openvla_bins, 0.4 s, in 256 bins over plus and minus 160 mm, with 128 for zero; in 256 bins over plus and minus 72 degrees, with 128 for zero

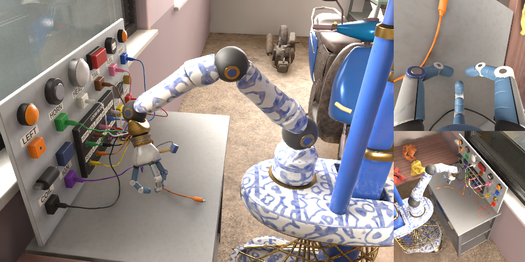R -126 186 1052, 25 97 4, -54 18 -82, 26, tips 0 -20 133, 18 10 133, -18 11 132. Base. Camera 742, 1 -86 -51

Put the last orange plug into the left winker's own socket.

128 121 124 128 128 128 46 128 128 128 128 128 128 128 128 128 128 128 128
